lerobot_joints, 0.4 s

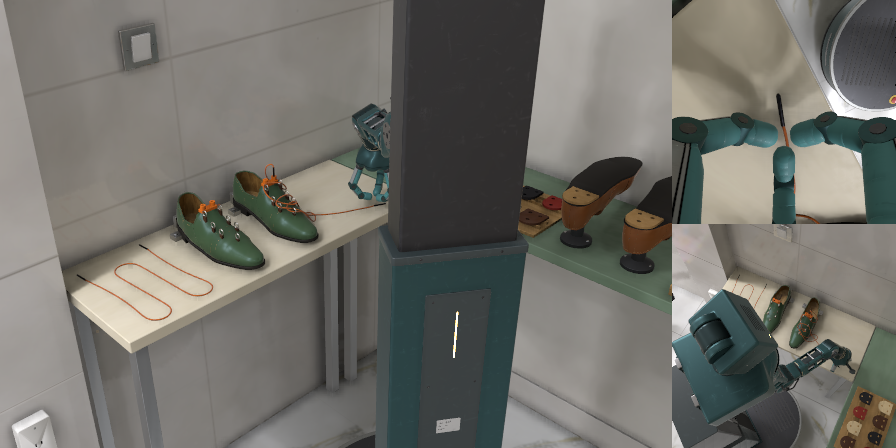R joints -6 7 74 -26 -50 -136, 467 3 22, -1 1 -100, -89 45 2, 13, tips 0 -15 137, 13 7 137, -13 8 137. Torso joints 828. Base. Camera -1230 386 934, 86 -14 -49, -17 -99 -1
{"j1.pos": -5.7, "j2.pos": 7.0, "j3.pos": 74.3, "j4.pos": -26.1, "j5.pos": -49.9, "j6.pos": -136.2, "grip.pos": 9, "thumb_x.pos": 0.0, "thumb_y.pos": -14.8, "thumb_z.pos": 136.6, "index_x.pos": 12.9, "index_y.pos": 7.5, "index_z.pos": 136.9, "middle_x.pos": -13.1, "middle_y.pos": 7.6, "middle_z.pos": 137.1, "t1.pos": 828.2, "forward.pos": 0.0, "left.pos": 0.0, "turn_left.pos": 0.0}

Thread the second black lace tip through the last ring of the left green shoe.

{"j1.pos": -5.5, "j2.pos": 5.8, "j3.pos": 75.3, "j4.pos": -23.4, "j5.pos": -46.6, "j6.pos": -142.3, "grip.pos": 9, "thumb_x.pos": 0.0, "thumb_y.pos": -14.2, "thumb_z.pos": 136.6, "index_x.pos": 13.2, "index_y.pos": 7.8, "index_z.pos": 137.3, "middle_x.pos": -13.6, "middle_y.pos": 7.8, "middle_z.pos": 137.1, "t1.pos": 828.2, "forward.pos": 0.0, "left.pos": 0.0, "turn_left.pos": 0.0}
